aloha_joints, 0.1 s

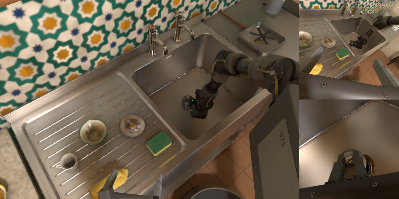R joints 22 52 -97 73 -3 -72 -17, 283 -620 679, 22 -78 -59, -96 -27 0, 19. L joints 70 36 -50 117 -61 16 -91, 461 32 1230, -8 -88 -46, -99 0 16, 110. Torso joints 850. Camera 403 200 1851, 8 -55 -83, -99 -14 0
[1.223, 0.632, -0.878, 2.039, -1.066, 0.274, -1.593, 1.00, 0.377, 0.901, -1.687, 1.266, -0.049, -1.256, -0.293, 0.17, 0.850]

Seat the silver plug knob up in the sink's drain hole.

[1.223, 0.633, -0.877, 2.039, -1.066, 0.275, -1.593, 1.00, 0.351, 0.843, -1.708, 1.148, -0.022, -1.194, -0.279, 0.00, 0.850]
